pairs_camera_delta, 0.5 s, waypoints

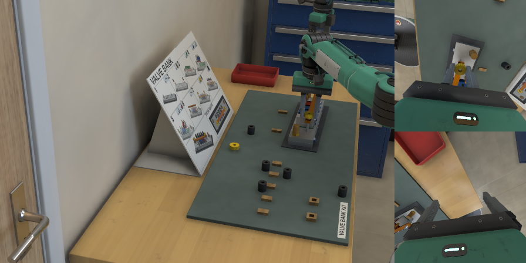R 435 -314 2131, -2 89 46, 57 -37 73, 110. L 326 -52 1733, -2 89 46, -97 -13 20, 27. Base. Camera 837, 2 -89 -46

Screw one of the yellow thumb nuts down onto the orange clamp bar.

R: position x=+0 y=+0 z=+0 rotation rx=+0.0 ry=+0.0 rz=+0.1 | L: position x=+0 y=+1 z=+0 rotation rx=-1.7 ry=+55.1 rz=+28.7 grip=-26 | base forward=+0 left=+0 turn_left=+0.0
